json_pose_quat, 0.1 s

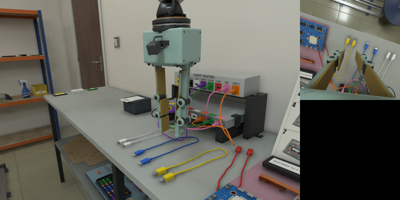R 612 -531 141, 0 1 -100, -16 99 1, 41. Camera 268 -917 343, 56 79 -25, 81 -59 -4
{"arm": {"position": [0.612, -0.531, 0.141], "rotation": [0.002, -0.081, 0.997, 0.006], "gripper": 0.041}}

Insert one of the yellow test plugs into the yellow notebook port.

{"arm": {"position": [0.594, -0.547, 0.111], "rotation": [0.001, 0.013, 1.000, 0.001]}}
